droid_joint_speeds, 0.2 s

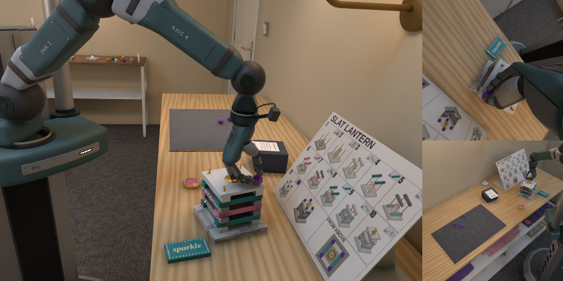R joints -31 37 85 58 158, 566 305 159, 36 48 -80, -48 -64 -60, 12, tips 15 35 124, 21 60 125, 4 62 125. Torso joints 615. Base. Camera 918 -321 545, -57 72 -39, 77 63 5

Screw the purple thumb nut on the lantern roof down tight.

[0.10, 0.02, -0.06, 0.04, -1.17, 0.79, 0.000, -0.019, 0.000, 0.001, 0.016, 0.000, 0.000, 0.015, 0.000, 0.000, 0.000, 0.000, 0.00]
